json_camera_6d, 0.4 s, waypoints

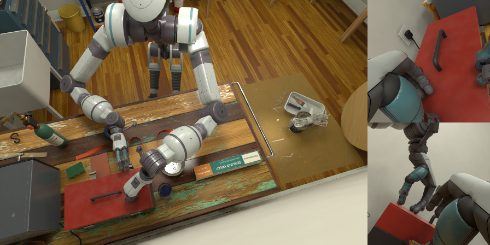R -296 217 1021, 20 97 15, 15 12 -98, 73, tips 21 10 153, 30 103 155, 6 103 154. L -220 317 952, -1 44 90, 70 -63 32, 40, tips 21 -28 153, 30 -88 155, 6 -89 154. Base. Camera 1192, 0 -44 -90
{"right": {"position": [-0.296, 0.217, 1.021], "rotation": [0.967, -0.223, 0.120, 0.149, 0.120, -0.982], "gripper": 0.073, "thumb": [0.021, 0.010, 0.153], "index": [0.030, 0.103, 0.155], "middle": [0.006, 0.103, 0.154]}, "left": {"position": [-0.220, 0.317, 0.952], "rotation": [-0.710, -0.635, 0.306, 0.705, -0.633, 0.320], "gripper": 0.040, "thumb": [0.021, -0.028, 0.153], "index": [0.030, -0.088, 0.155], "middle": [0.006, -0.089, 0.154]}, "base": [0.000, 0.000, 0.000]}

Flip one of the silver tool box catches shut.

{"right": {"position": [-0.296, 0.220, 1.021], "rotation": [0.967, -0.223, 0.120, 0.149, 0.120, -0.981], "gripper": 0.069, "thumb": [0.021, 0.015, 0.153], "index": [0.030, 0.103, 0.155], "middle": [0.006, 0.104, 0.154]}, "left": {"position": [-0.220, 0.320, 0.958], "rotation": [-0.710, -0.634, 0.306, 0.704, -0.635, 0.318], "gripper": 0.043, "thumb": [0.023, -0.025, 0.153], "index": [0.031, -0.089, 0.155], "middle": [0.006, -0.088, 0.155]}, "base": [0.000, 0.000, 0.000]}
